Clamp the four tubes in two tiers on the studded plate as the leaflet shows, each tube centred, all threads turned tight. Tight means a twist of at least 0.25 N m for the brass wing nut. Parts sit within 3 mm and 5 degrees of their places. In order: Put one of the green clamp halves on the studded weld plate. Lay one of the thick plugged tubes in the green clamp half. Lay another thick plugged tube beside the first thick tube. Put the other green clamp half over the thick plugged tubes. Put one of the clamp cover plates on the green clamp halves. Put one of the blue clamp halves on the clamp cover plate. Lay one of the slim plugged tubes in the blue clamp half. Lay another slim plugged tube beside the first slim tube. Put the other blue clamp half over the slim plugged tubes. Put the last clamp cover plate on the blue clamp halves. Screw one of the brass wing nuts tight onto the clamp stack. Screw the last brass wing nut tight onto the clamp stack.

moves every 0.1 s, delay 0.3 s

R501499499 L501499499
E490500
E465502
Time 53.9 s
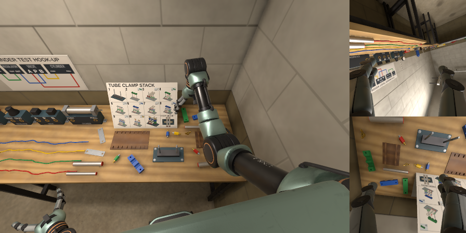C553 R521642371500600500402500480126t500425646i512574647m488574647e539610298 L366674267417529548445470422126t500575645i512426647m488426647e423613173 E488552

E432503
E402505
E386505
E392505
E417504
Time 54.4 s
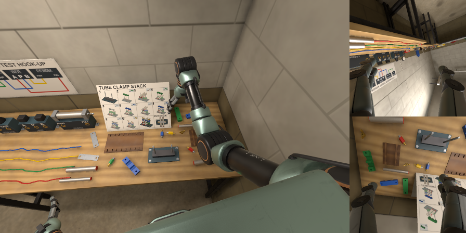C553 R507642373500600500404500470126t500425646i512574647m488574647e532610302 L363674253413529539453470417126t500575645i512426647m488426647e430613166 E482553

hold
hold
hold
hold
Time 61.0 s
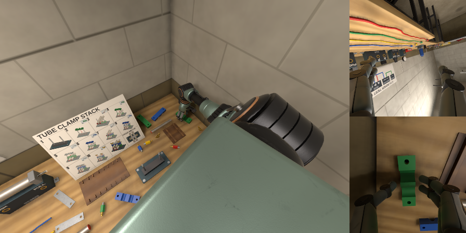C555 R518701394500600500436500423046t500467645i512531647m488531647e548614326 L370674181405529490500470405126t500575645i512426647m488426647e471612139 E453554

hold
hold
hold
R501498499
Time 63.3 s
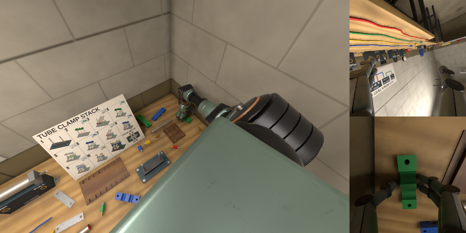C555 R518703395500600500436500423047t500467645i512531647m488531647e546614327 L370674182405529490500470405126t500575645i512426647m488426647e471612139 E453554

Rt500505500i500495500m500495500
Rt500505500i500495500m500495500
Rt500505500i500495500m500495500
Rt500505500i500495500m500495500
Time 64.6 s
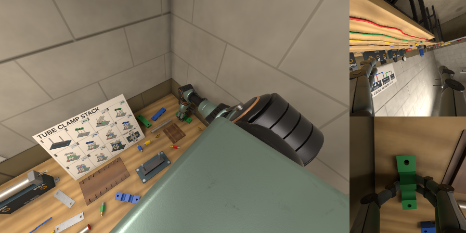C555 R518703395500600500436500423026t500479645i512522647m488522647e546614327 L370674181405529490500470405126t500575645i512426647m488426647e471612139 E453554

R495470480507510502500
R493472473510514503500
R490475467513517505500
R488478461515520507500
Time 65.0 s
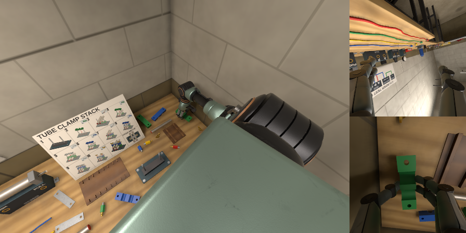C555 R517693392499600505431503427026t500478645i512522647m488522647e554615323 L370673181405529490500470405126t500575645i512426647m488426647e471612139 E453554

R487476457517523510500
R489475452519525512500
R496475451520526515500
R505477452520526517500
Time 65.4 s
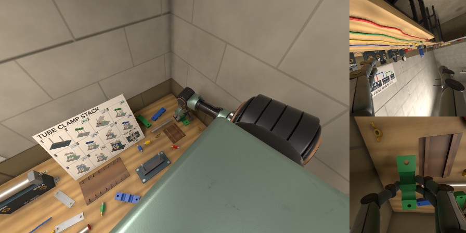C555 R513684379496597524415510448026t500478645i512522647m488522647e571616313 L370673181405529490500470405126t500575645i512426647m488426647e470612139 E453554

R519481458519524518500
R531485463518522519500
R534490472514516516500
R530495480510511512500
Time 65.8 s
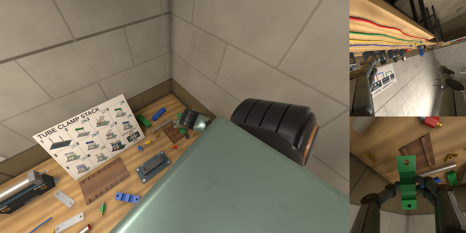C555 R512674361491585552401500483026t500478645i512522647m488522647e584616293 L370674182405529490500470405126t500575645i512426647m488426647e471612139 E453554

R518498490506506507500
R507500497
hold
hold
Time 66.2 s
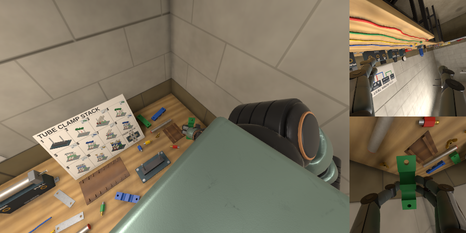C555 R524670351488571569402481502026t500478645i512522647m488522647e598605278 L369673182405529490500470405126t500575645i512426647m488426647e470612140 E453554

hold
hold
hold
R501500500
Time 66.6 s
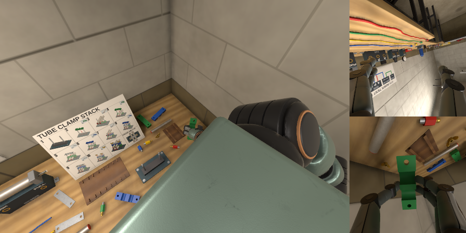C555 R525670350487570570402480502026t500478645i512522647m488522647e600603276 L370674182405529490500470405126t500575645i512426647m488426647e471612139 E453554

hold
hold
hold
B500502500
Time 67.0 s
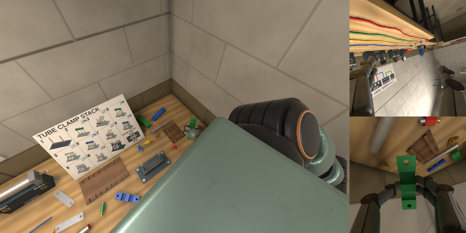C555 R525670350487570570402480502026t500478645i512522647m488522647e600603276 L369673182405529490500470405126t500575645i512426647m488426647e470612139 E453554

B498508502
B495517504
B492527507
B489537509
B486546511
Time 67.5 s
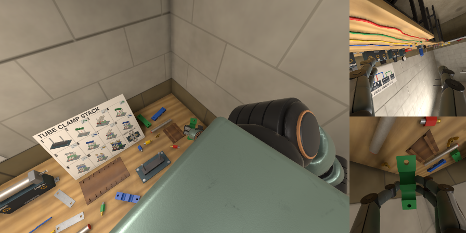C555 R525671350487571570402480502026t500478645i512522647m488522647e599603276 L369673181405529490500470405126t500575645i512426647m488426647e470612138 E453554

B484553513
B482558514
R500500500 B481564516
B480568517
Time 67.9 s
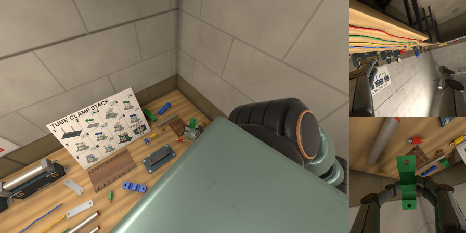C555 R525671349487571570402480502026t500478645i512522647m488522647e599603275 L369673181405529490501470405126t500575645i512426647m488426647e470612138 E453554

B480569517
B479569517
R500499500 B478570517
B479568517
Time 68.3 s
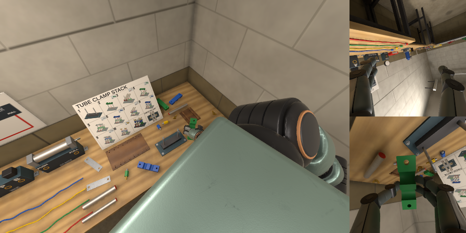C555 R525671350487571570402480502026t500478645i512522647m488522647e599603276 L369673181405529490500470405126t500575645i512426647m488426647e470612139 E453554

B481564516
B482559515
B484552513
B486545511
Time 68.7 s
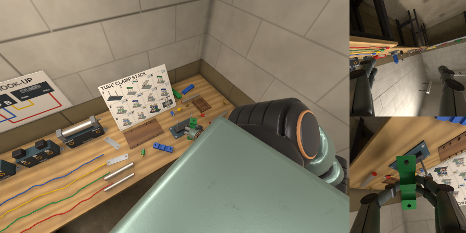C555 R526670350488570570402480502026t500478645i512522647m488522647e600603277 L370674182405529490500470405126t500575645i512426647m488426647e471612139 E453554

B489537509
B492528507
B495518505
hold
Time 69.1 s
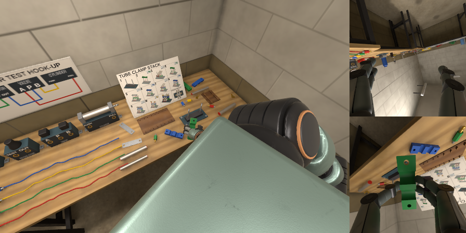C554 R526670351488570570402480502026t500478645i512522647m488522647e601603278 L370674182405529491500470404126t500575645i512426647m488426647e471612140 E453554

hold
hold
R493500513495504503500 B500501500
R484497523490508506500
